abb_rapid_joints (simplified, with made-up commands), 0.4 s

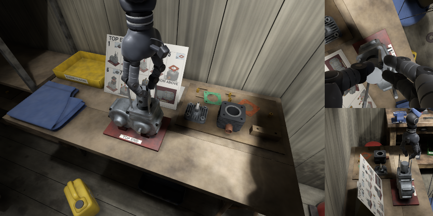R joints 128 9 -97 119 -69 32 61, 500 146 286, -1 0 -100, -81 59 1, 14, tips 0 -19 176, 15 17 178, -15 17 178. Torso joints 611. Base. Camera 133 15 606, 66 15 -74, 21 -98 0
MoveAbsJ [128.4,8.6,-97.0,119.5,-68.8,32.3,60.8], v10, fine, tool0;
g_MoveTo 13.8;
Set_thumb [0.0,-19.1,176.4];
Set_index [15.2,17.4,177.8];
Set_middle [-15.2,16.9,178.1];
Set_torso [611.2];
Set_base [0.0,0.0,0.0];

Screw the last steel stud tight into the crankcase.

MoveAbsJ [131.1,8.1,-99.5,120.2,-64.6,33.1,15.6], v30, fine, tool0;
g_MoveTo 13.3;
Set_thumb [0.0,-19.1,175.9];
Set_index [15.2,17.3,177.8];
Set_middle [-15.2,16.8,178.3];
Set_base [0.0,0.2,0.0];
